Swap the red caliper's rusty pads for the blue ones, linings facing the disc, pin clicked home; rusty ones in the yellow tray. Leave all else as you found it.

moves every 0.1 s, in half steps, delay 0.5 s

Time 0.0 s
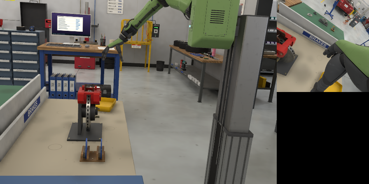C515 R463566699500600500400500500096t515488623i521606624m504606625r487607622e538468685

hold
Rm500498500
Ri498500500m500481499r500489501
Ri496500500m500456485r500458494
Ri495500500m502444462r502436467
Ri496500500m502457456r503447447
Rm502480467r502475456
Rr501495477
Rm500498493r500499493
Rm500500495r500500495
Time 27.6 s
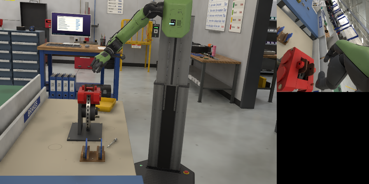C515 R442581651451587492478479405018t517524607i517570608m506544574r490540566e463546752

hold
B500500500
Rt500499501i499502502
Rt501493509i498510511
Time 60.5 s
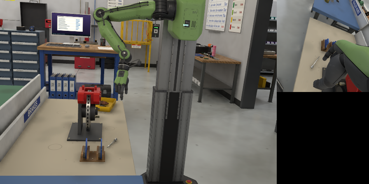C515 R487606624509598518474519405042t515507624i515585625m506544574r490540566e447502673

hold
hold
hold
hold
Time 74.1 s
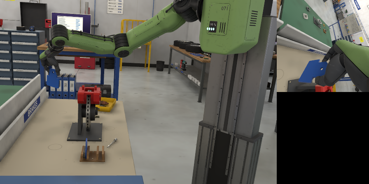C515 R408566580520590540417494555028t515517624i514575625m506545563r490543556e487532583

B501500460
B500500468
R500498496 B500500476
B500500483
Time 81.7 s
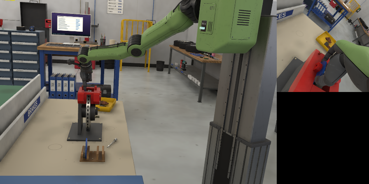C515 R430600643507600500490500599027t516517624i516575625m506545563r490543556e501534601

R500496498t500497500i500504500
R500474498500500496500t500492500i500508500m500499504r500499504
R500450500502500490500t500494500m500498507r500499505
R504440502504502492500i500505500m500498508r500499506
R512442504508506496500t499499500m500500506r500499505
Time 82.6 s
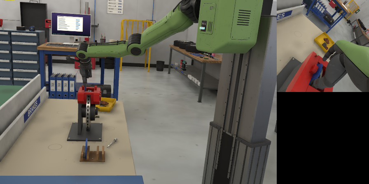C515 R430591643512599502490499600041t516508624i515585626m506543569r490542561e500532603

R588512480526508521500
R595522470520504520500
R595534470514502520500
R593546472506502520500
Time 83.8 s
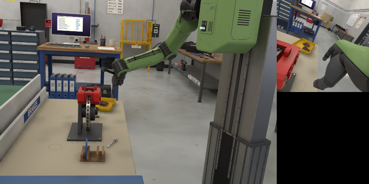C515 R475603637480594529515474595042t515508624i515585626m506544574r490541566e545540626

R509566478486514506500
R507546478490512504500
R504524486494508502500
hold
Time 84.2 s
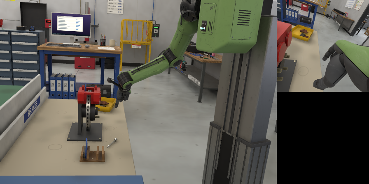C515 R480624636475595517529491595042t515508624i515585626m506544574r490541566e549549619

hold
hold
hold
hold
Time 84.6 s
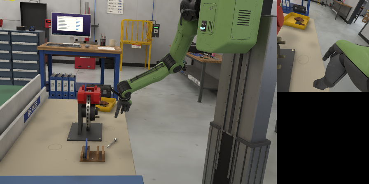C515 R481635632473595512538499593042t515508624i515585626m506544574r490541566e548554612

R500498500
hold
R500500502500500500500
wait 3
B500500507
B500500521
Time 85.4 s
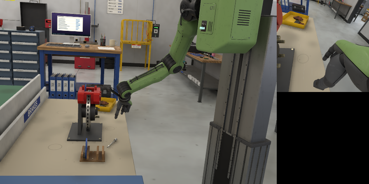C515 R481635632473596512538499593042t515508624i515585626m506544574r490541566e548554612

R500498498 B500500537
R498498496 B500500550
B500500560
B500500567
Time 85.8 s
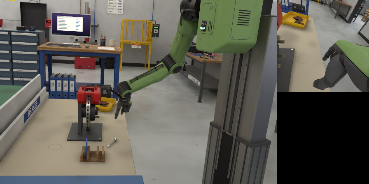C515 R481635631473595512537499593042t515508624i515585626m506544574r490541566e548554612

R500500498 B500500571
B500500572
B500500569
B500500562
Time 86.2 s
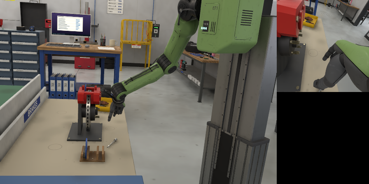C515 R468635614471595508524499597042t515508624i515585626m506544574r490541566e537554605

B500500553
B500500542
B500500528
R502500502 B500500512
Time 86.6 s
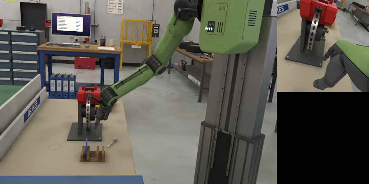C515 R453635585470596502503499600042t515508624i515585626m506544574r490541566e522554591

R502500504
hold
hold
hold
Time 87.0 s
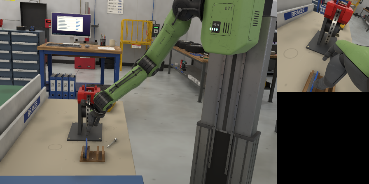C515 R447635567471596498490499600042t515508624i515585626m506544574r490541566e516554583

hold
hold
R500502500
hold
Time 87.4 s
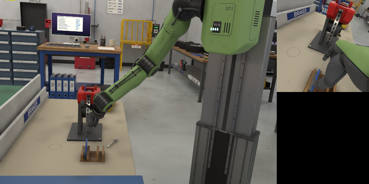C515 R447635566470595498489499599042t515508624i515585626m506544574r490541566e515554581

hold
hold
hold
hold
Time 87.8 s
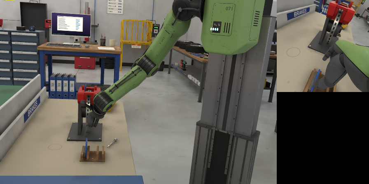C515 R447635566470596498489499599042t515508624i515585626m506544574r490541566e515554581

R502500498
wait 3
R498522500500500494500
R496546502500500488500
R496554500500500486500
R496548500500500484500
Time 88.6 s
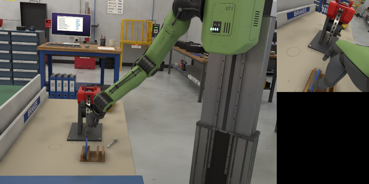C515 R447635566471596497489499599042t515508624i515585626m506544574r490541566e515554581

R500538498502500486500
R500528500502500488500
R500516500
hold
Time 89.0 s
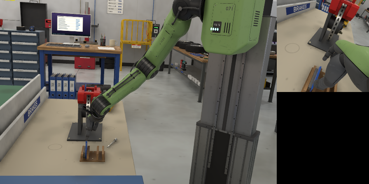C515 R447643566477597497489500599042t515508624i515585626m506544574r490541566e514557574

hold
hold
hold
hold
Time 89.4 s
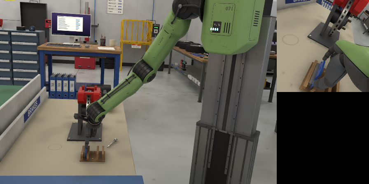C515 R447650566486599499489500599042t515508624i515585626m506544574r490541566e511558567

hold
R498500502
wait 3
Rt500504500i499496500
R502500498
Rt500504500i500496500
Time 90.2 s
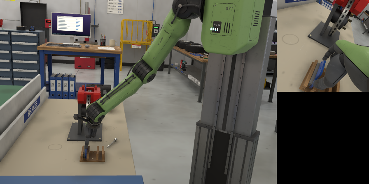C515 R447650567486599499489500599042t515508624i515585626m506544574r490541566e511558566

Rt500504500i500496500
Ri500495500
Rt500503500i500495500
Rt500504500i500495500
Ri500494500
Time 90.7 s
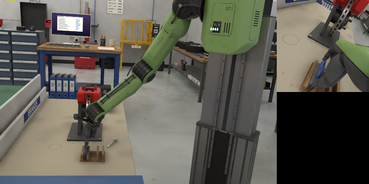C515 R447650566486599499489500599036t515511624i515582626m506544574r490541566e511558566

Rt500504500i500499500
Ri501495499
Rt501509499i501490498m500500498r500500498
Rt501515498i502483497m500500497r500500497
R500492500500500502500t502516497
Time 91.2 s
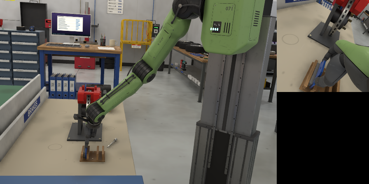C515 R447650566486599499489500599029t515516625i515576626m506544574r490541566e511558566

R500480498500500508500t501517497i502483497m500500497r500500497
R500468500500500512500m500500497r500500497
R502460500498500514500m500500497
R504454500498500516500m500500497r500500497
R504442500498500516500
R504430498502500516500m500500497r500501497
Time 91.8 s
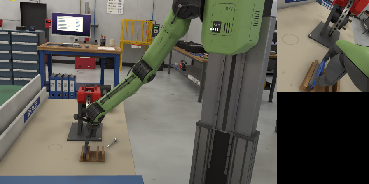C515 R447649566485599498489500599027t515517625i515574625m506544571r490541563e512558568

R502418498506498514500
R502420498508498510500t502516497m500500497r500501498
R504432498508498508500
R502456498506500504500
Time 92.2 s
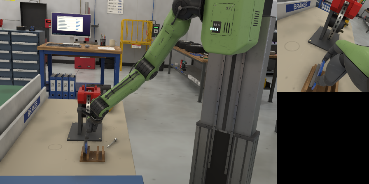C515 R447640566474596497489500599027t514517624i515575626m506544568r490541559e515555579

R502480498m500501499r500501499
R500494498500500500500
hold
hold
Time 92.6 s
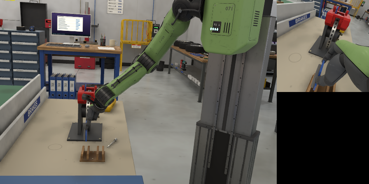C515 R447623566465594501488495599027t514517624i515575626m506544564r490542557e514549588

B500500497
B500500487
B500500473
R502500502 B500500459
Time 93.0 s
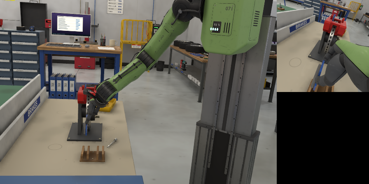C515 R447619566463593503488493599028t515517624i515575626m506545563r490543556e513548589

R504500504 B500500447
B500500438
R502498502 B500500431
B500500427
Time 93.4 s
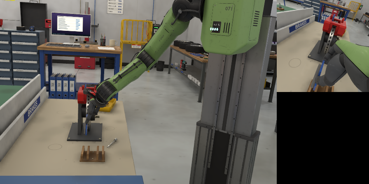C515 R448619569463593503491493599028t515517624i515575626m506545563r490543556e515548592

R502498500 B500500426
B500500428
B500500433
B500500440
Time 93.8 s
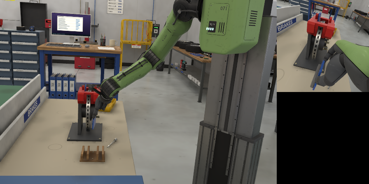C515 R456619593464593509507493599028t515517624i515575626m506545563r490543556e528548605

B500500450
B500500461
R498496498 B500500474
R498496498 B500500488
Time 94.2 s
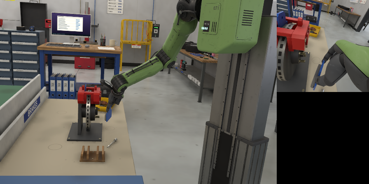C515 R471620619467593516526493596028t515517624i515575626m506545563r490543556e541548615

R498496496
hold
hold
hold
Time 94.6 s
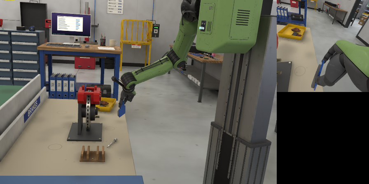C515 R488620638470593521542493590028t515517624i515575626m506545563r490543556e557548623

hold
R484472502504494498500
R466446501508486496500
R452424495510478492500
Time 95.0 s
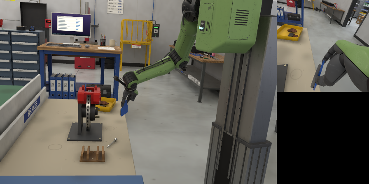C515 R488619639470593522543493590028t515517624i515575626m506545563r490543556e557548623

R450416489512474490500
R450408483512472488500
R452408479512472484500
R450410481512474482500
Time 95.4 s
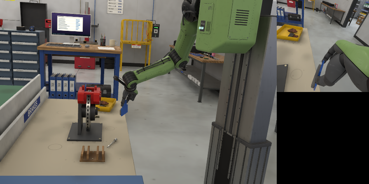C515 R486615639470593523540490591028t515517624i515575626m506545563r490543556e555546625

R446412485512476480500
R440416495511478478500
R432420504509482476500
R426432518503490474500
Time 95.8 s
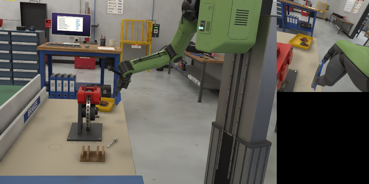C515 R475597637474593525520480596028t515517624i515574626m506545563r490543556e548540629

R419444530497496472500
R419462536489498474500
R425478536481500476500
R437496527477502477500
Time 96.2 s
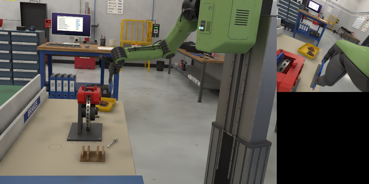C515 R463579635484594529500470596028t515517624i515574626m506545563r490543556e536537628

R450510515474500481500
R462522503476498487500
R474530497482498492500
R486536496490498498500
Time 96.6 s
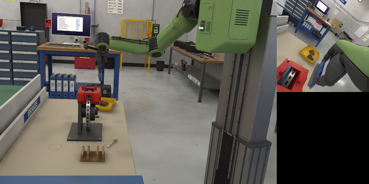C515 R449569640500597525492475597028t515517624i515574626m506545563r490543556e523536622

R496540498
R502540498500500504500
R502536498500500504500
R500520500
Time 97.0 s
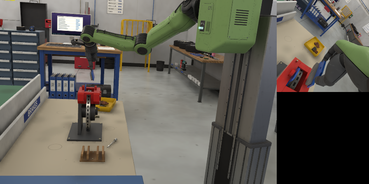C515 R437572643516599505490497599028t515517624i515574626m506545563r490543556e506531610

R500506500
hold
hold
hold
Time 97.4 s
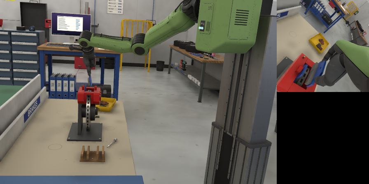C515 R436581643515599501489500599028t515517624i515574626m506545563r490543556e506533608

hold
R502496498
hold
hold
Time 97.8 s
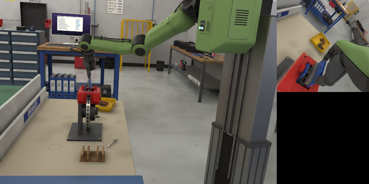C515 R436583643515599501489500599028t515517624i515574626m506545563r490543556e506533608

hold
R502498498t501519497i502481496
R502502500t501520496
R502504500
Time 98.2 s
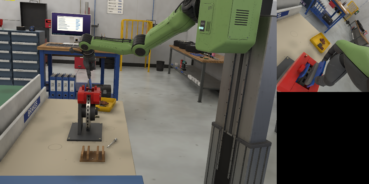C515 R436583643515599502489500599028t515517624i515574626m506545563r490543556e506534608

R504506500
R504506500
R502506500
R502506500
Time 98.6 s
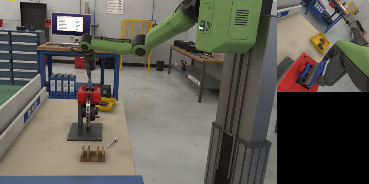C515 R436583643515599502489500599028t515517624i515574626m506545563r490543556e506534608

R502508498
R504506498
R508502500500500498500
R510498500500500496500
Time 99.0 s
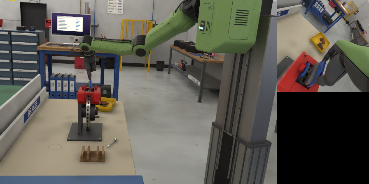C515 R436585643515599502489500599028t515517624i515574626m506545563r490543556e507534608

R510496500500498496500
R512496500502498494500
R512498500500500494500
R512498500500502496500
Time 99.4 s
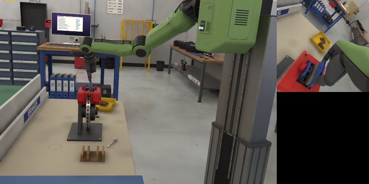C515 R437587643515599502489500599028t515517624i515574626m506545563r490543556e507535608

R510498500500500496500
R512498500500500494500
R510498500
R506498500500500498500
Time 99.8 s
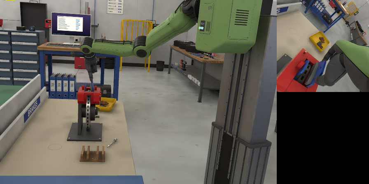C515 R439587644519598503488500599028t515517624i515574626m506545563r490543556e508535609

R504502500
R502506500
R502508498500500502500
R500508498
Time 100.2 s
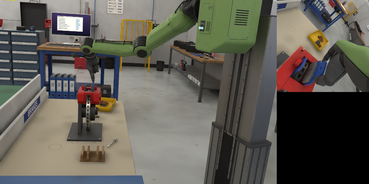C515 R441587644522597503489500599028t515517624i515574626m506545563r490543556e508535609

R500508498500500502500
R500508500
R500508500500500502500
R500508498
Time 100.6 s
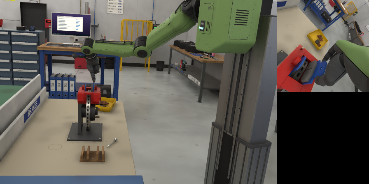C515 R442588644523597503489500599028t515517624i515574626m506545563r490543556e509536609

R500508498500500502500
R500506500500500502500
R500506500500500502500
R500508500500500502500
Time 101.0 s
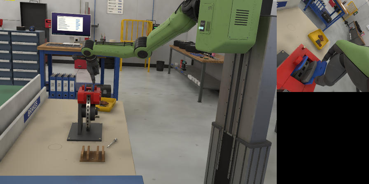C515 R442591644522598502489500599028t515517624i515574626m506545563r490543556e509536608

R502508498500500502500
R502508498
R500508498500500502500
R500508500
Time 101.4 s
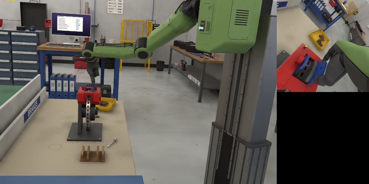C515 R442593644520598502488500599028t515517624i515574626m506545563r490543556e509537608

R502508500500500502500
R502508498
R500508498500500502500
R500508500500500502500
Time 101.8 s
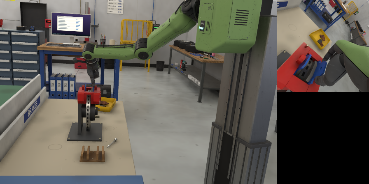C515 R442595644519598502488500599028t515517624i515574626m506545563r490543556e510538608

R502510500500500502500
R502510498500500502500
hold
R500500500
